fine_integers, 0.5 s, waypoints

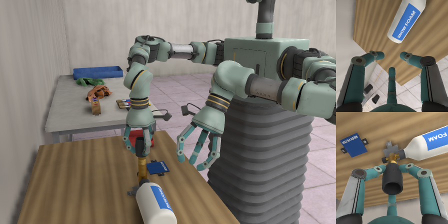R 558 -29 1014, -1 0 -100, 91 42 -1, 34, tips 0 -24 146, 22 13 146, -22 13 146. L 540 224 1073, 50 0 -87, -62 -69 -36, 42, tips 0 29 146, 25 -14 147, -25 -14 147. Base. Camera 968 776 1433, -51 -80 -31, -84 54 -1
55811,-2941,101423,-16924,-26399,71,3433,0,-2379,14605,2225,1312,14574,-2221,1327,14625,54032,22358,107348,-26232,11181,-6977,4161,0,2903,14645,2498,-1404,14665,-2482,-1444,14662,0,0,0

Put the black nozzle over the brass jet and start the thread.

55814,-3002,100076,-16055,-26970,50,1906,0,-543,13785,101,14,13458,93,-81,13405,54028,22367,107348,-26230,11180,-6977,4205,0,2891,14643,2524,-1430,14674,-2487,-1479,14675,-13,-4,-3
